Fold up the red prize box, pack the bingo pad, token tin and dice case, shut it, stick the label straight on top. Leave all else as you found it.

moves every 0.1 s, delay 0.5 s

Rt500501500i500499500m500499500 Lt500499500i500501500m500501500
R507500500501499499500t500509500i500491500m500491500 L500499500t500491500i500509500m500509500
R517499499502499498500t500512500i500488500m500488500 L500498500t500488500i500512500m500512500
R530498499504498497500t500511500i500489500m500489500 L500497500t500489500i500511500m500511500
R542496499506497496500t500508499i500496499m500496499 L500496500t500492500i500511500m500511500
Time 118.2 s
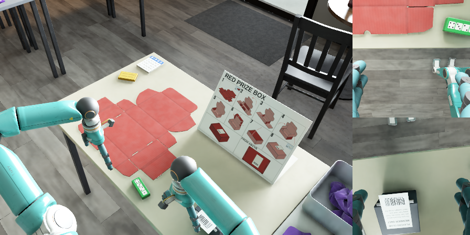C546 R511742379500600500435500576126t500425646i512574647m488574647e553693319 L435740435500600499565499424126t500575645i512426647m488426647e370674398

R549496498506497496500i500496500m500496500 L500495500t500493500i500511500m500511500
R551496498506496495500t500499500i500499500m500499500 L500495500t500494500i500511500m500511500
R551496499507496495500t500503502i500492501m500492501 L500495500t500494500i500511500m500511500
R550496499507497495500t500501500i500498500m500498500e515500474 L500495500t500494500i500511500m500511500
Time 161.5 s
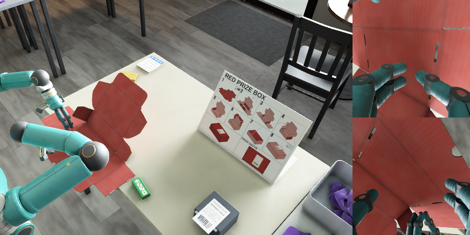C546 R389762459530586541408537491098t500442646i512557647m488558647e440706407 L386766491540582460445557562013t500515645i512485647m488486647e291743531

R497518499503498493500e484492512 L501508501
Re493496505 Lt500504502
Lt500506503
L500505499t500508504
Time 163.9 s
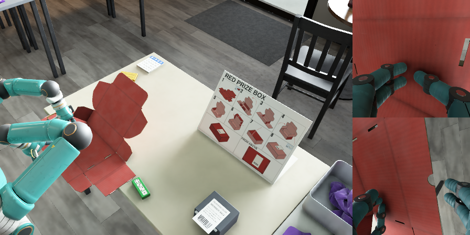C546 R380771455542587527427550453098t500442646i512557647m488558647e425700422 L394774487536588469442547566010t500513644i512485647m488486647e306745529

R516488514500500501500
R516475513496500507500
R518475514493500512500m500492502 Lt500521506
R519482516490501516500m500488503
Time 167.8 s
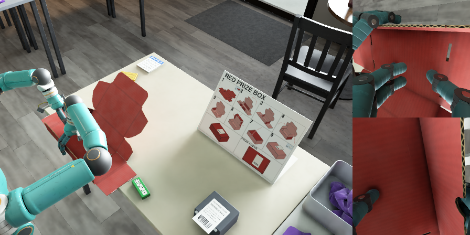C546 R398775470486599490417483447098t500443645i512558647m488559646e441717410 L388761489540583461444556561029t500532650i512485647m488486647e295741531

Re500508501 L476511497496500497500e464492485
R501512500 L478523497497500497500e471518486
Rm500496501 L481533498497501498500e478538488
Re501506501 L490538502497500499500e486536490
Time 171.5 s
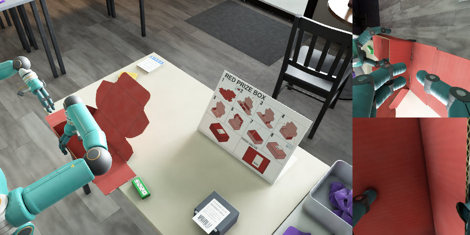C546 R399775471487599492417484446099t500439644i512554646m488557646e441717410 L361758512554561443458579545014t500516646i512485647m488485647e261743525

L464533525493490493500
L472543520492490491500m500490500
L481550513491491489500
Rm500499501 L492554505491493488500i500499500m500499500
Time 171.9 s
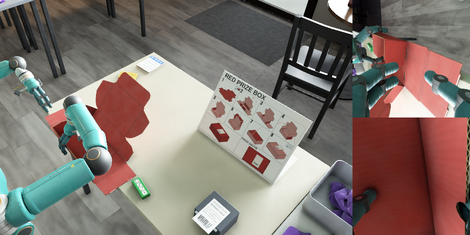C546 R399775471487599492417485446100t500439644i512555646m488558646e441717410 L355760517558559444458580542046t500532646i512470647m488470647e255745521

Rt500504502 L502556499492496488500e505544476
L510551490494498491500
L517542483496499495500
L522524477
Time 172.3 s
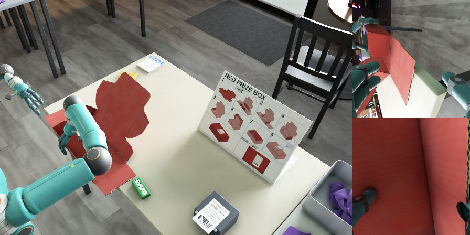C546 R399775471487599492417485446100t500439644i512555646m488558646e441717410 L339773527572547449462588528094t500556645i512445647m488445646e242759510

L524507473500500500500
L519487479501501502500
L511471492503502504500e496482513
L507462500505503507500e497470524
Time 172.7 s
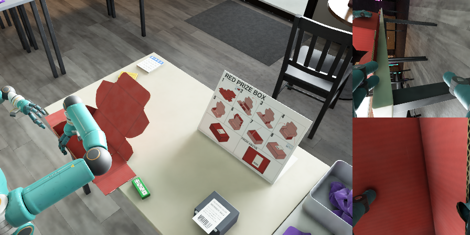C546 R399775471487599492417485446101t500439644i512555646m488559646e441717410 L339795527582528450476596515096t500557645i512444646m488444647e243778499

L507458502506505509500e501465529
L510456502509507511500e510459535
L514454502512509513500m500499500e518451539
L517458503515511514500
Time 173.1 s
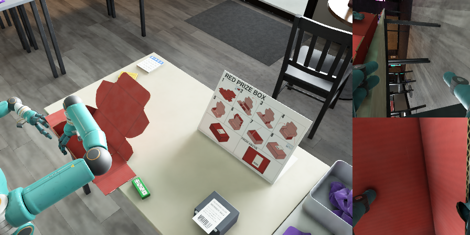C546 R399775471487599492417485446101t500439644i512555646m488559646e441717410 L348799517582527450477596514096t500557645i512444646m488444647e245783496

L519464504516512513500
L520470505516514508500i500498500
L525478508515519498500
L535481515515523487500
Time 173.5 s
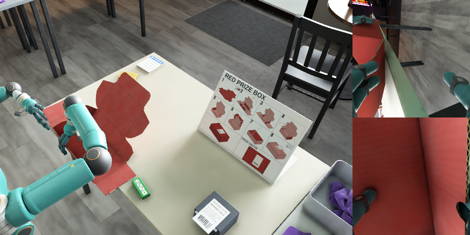C546 R399775471487599492417485446101t500438644i512555646m488559646e441717410 L351782516574542447466591525095t500557645i512444647m488445647e246769508

R503502502500500500500 L502502502500500500500t500491502 B500500500
Lt500493501
Lt500494501
R499501499498500503500
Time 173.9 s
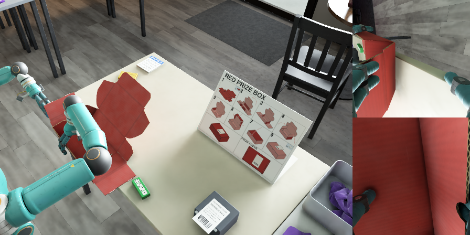C546 R399775471487599492417485447102t500438644i512555646m488559646e441717410 L357768516553566446457575550100t500561645i512445647m488444647e259750522

hold
Lt500501500
R499504500 L501499501m500498500
R499505500 L501496501t500502500
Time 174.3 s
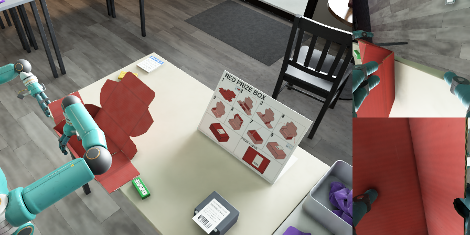C546 R399775471490599493417488446099t500440645i512555646m488559647e441717410 L357767515549567444456574551097t500558645i512444647m488444647e261749524

R499507500 L502494501t500502500
R499509500 L503494502t500502500
L502497502
hold
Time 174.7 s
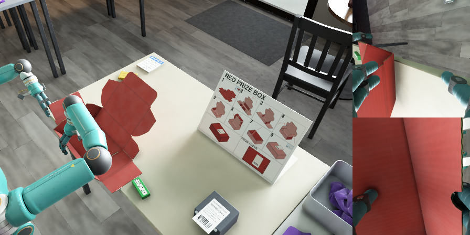C546 R399775471488599492417486446099t500440645i512555646m488558647e441717410 L357767515548568444458574553093t500554646i512443647m488445647e261749524

Lm500498499
hold
Rt500504501m500498500
R500508500t500512501i500493501m500491501
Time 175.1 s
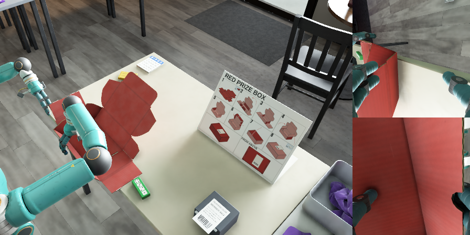C546 R399775471489599493416487447099t500440645i512555646m488558647e441717410 L358764515549568445459574554096t500556646i512443647m488444647e262749524

R501508501t500523501i500485501m500482501
R502508501t500534499i500477500m500474501
R501508501t500532498m500478500 L501500500
R501509500t500530495i500482497m500479498 Lm500499500
R502508500t500519495i500486497m500483497
R504506501t500515496i500483496m500479496
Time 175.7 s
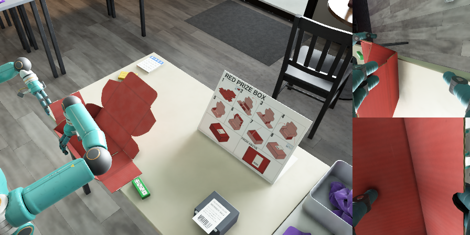C546 R399776471490599494416488447095t500442645i512552647m488556647e441717410 L358765515549567444459574554096t500557646i512443647m488444646e262749524

R503504502t500505500i500490499m500487498
R502502501t500498503i500497501m500494501 Lm500501500
R502501501t500494504m500500502
Rt500495503m500499501
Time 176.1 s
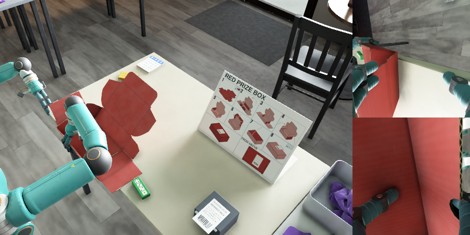C546 R400777472488599492417486446038t500476643i512529646m488535646e441718410 L358764515549567444459574554096t500557646i512443647m488443646e262749524

Rt500495503m500499501
R500503500i500501501
Rt500495503m500500501
Rt500495503
